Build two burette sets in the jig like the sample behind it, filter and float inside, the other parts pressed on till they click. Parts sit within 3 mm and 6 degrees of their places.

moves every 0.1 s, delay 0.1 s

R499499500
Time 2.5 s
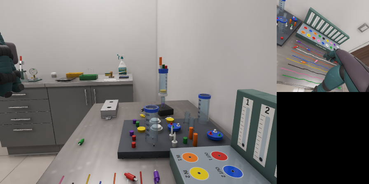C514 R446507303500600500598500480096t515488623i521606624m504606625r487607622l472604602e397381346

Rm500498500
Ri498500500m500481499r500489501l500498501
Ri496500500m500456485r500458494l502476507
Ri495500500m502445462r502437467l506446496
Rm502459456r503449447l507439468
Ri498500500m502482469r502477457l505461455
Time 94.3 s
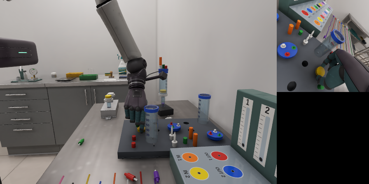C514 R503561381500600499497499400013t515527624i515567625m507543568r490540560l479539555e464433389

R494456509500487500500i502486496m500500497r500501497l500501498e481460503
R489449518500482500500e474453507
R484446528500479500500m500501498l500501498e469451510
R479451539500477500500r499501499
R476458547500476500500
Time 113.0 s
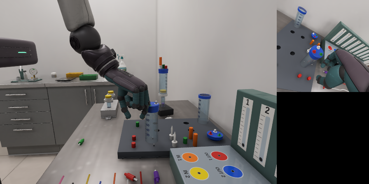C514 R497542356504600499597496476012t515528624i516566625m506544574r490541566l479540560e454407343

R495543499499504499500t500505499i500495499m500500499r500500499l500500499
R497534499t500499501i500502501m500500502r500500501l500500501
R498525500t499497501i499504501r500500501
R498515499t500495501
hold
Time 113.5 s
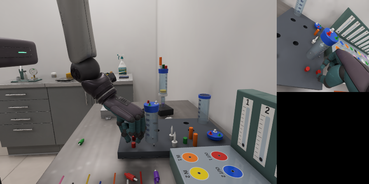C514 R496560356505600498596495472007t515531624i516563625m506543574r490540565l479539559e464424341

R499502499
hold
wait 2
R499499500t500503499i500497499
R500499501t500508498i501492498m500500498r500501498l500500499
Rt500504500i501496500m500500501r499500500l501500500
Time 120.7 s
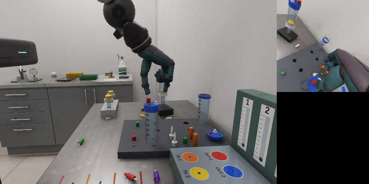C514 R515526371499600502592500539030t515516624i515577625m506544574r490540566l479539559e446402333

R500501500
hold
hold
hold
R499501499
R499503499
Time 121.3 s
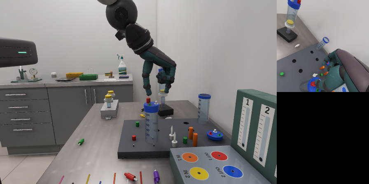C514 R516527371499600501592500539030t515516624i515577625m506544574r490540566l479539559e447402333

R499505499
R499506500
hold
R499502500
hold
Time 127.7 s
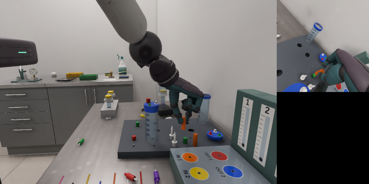C514 R532545360505600502595495531000t515536624i516557625m507544565r491541557l479540552e459423327

R480493488m500501498r499501499l500501499
R486498492
hold
hold
hold
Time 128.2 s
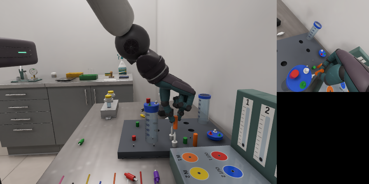C514 R526543356505600502595495531000t515536624i516557625m507545563r490542556l478541551e454419322

hold
R499492500
R499485499
R499478498
R499476495
R500477485500500501500
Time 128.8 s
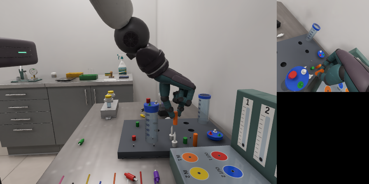C514 R526538355505600502595495531000t515536624i516557625m507545563r490542556l478541551e453416322

R501480474499500502500
R502484462
R503489454499500503500
R503494454
R502498459500500503500
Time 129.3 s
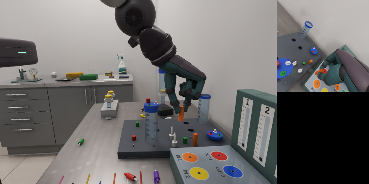C514 R527532343502600501595498531000t515536624i516557625m507545563r490542556l478541551e446413315

R501502469t503516494r500501500
R501504478
R500504487
R500502494499500500500
R499500498
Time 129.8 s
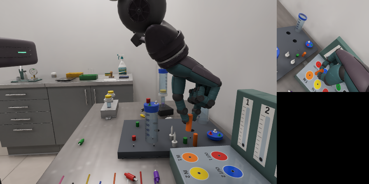C514 R528533332500600501595500531000t516536624i516557625m507545563r490543556l478541551e442418307

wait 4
R499499501
hold
hold
R499499506
R498499513
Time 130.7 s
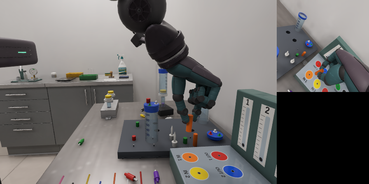C514 R528533332500600500595500531000t516536624i516557625m507545563r490543556l478541551e443418307

R497503525501500499500
R496508534501500498500
R496513541501500497500
R496516543501500497500
R496518540
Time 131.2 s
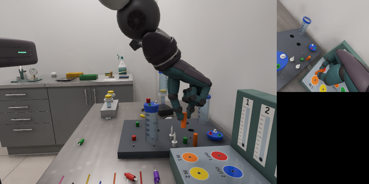C514 R528535342502600501595498532000t516536624i516557625m507545563r490543556l478541551e447417313

R496517534501500498500
R496515525
R497513517
R498508510500500499500
hold
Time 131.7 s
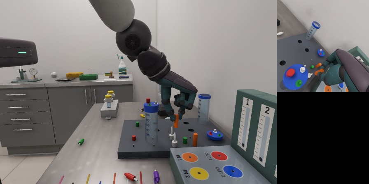C514 R526542355504600502595496531000t516536624i516557625m507545563r490543556l478541551e453418321

R499501501
hold
hold
hold
R499492500
R499484500
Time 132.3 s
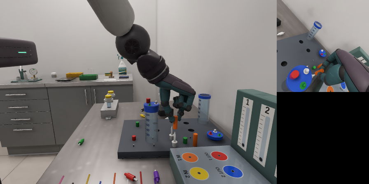C514 R526543356505600502595495531000t516536624i516557625m507545563r490543556l478541551e454419322

R499476498
R499474494
R503475482500500501500
R505479470499500503500
R508485463499500503500
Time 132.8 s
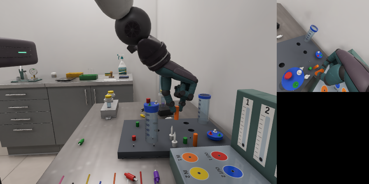C514 R527534353504600502595496531000t516536624i516557625m507545563r490543556l478541551e451414322

R507492462499500503500
R505498469499500502500
R503503478
R502503488
R501502494
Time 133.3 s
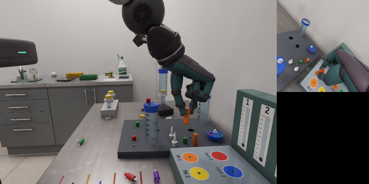C514 R530532341501600500595499531000t516536624i516557625m507545563r490543556l478541551e446415314

hold
hold
hold
R497500506
R496501513
R493507524500500499500
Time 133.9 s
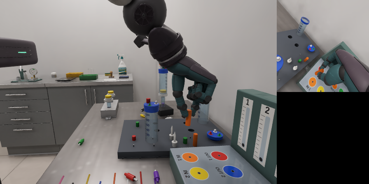C514 R530533340501600500595499531000t516536624i516557625m507545563r490543556l478541551e446416313

R491514532501500498500
R491519534
R491522532501501497500
R493520524
R494517517
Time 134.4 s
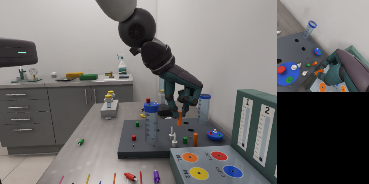C514 R527538351503600501595497531000t516536624i516557625m507545563r490543556l478541551e451416320

R496510509
hold
hold
hold
hold
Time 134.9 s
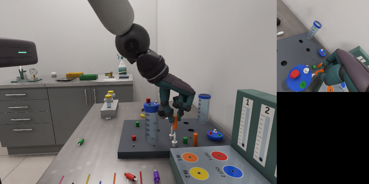C514 R526543356504600501595496531000t516536624i516557625m507545563r490543556l478541551e455418323

R499492500
R499484499
R500477497
R500474494
R503475483500500501500
R506478472500500502500
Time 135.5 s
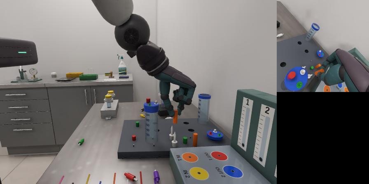C514 R526537355504600501595496531000t516536624i516557625m507545563r490543556l478541551e452414323

R508485464499500503500
R508491463
R506498469499500502500
R504503478
R501504488
